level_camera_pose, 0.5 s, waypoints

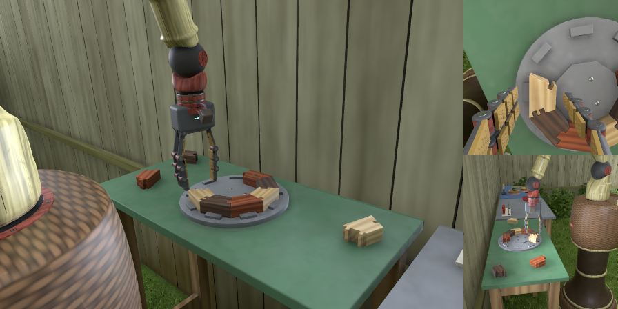R -98 331 804, 0 100 0, 86 0 50, 68. Base. Camera 416, -2 33 94, 100 5 0
R475583451500600500586500550068 B500500500

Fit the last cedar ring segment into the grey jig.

R460578466500600500525500597068 B501500500
